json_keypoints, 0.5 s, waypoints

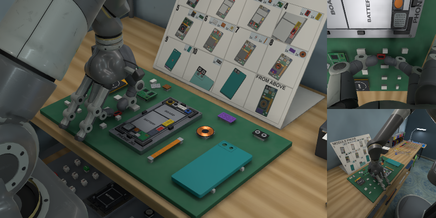R 467 325 18, 0 0 -100, -100 -4 0, 13, tips 0 -20 158, 30 119 162, 0 16 160, -30 121 160. Base. Camera -72 -533 692, 52 65 -55, 77 -63 -2
{"arm": {"points": [467.5, 324.6, 137.7, 483.8, 325.5, 17.7, 451.2, 324.2, 17.8], "thumb": [0.0, -20.1, 157.8], "index": [30.3, 118.9, 162.1], "middle": [0.0, 15.8, 160.0], "ring": [-30.3, 121.2, 160.1]}, "base": [0.0, 0.0, 0.000]}

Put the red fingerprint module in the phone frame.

{"arm": {"points": [467.9, 322.0, 152.2, 482.6, 322.9, 32.2, 453.1, 321.7, 32.2], "thumb": [0.0, -18.7, 157.2], "index": [30.3, 120.6, 159.8], "middle": [0.0, 14.9, 159.4], "ring": [-30.3, 117.8, 162.1]}, "base": [-0.1, 0.0, 0.000]}
